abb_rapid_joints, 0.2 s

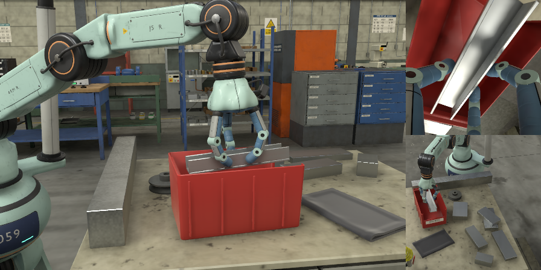R joints -17 50 28 -3 88 57, 652 191 132, 9 2 -100, 76 -65 6, 42, tips 0 -37 147, 21 13 145, -21 14 145. Torso joints 269. Camera 1012 -357 325, -61 76 -22, 78 63 -1
MoveAbsJ [-16.7,50.3,28.3,-2.6,87.8,57.0], vmax, fine, tool0;
g_MoveTo 42.2;
Set_thumb [0.0,-37.0,146.9];
Set_index [21.1,13.5,145.1];
Set_middle [-21.0,14.1,145.0];
Set_torso [269.0];

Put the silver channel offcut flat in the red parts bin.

MoveAbsJ [-16.3,52.7,30.0,-2.7,87.2,57.3], vmax, fine, tool0;
g_MoveTo 26.8;
Set_thumb [0.0,-22.6,142.8];
Set_index [21.2,5.3,143.8];
Set_middle [-20.9,5.5,143.4];
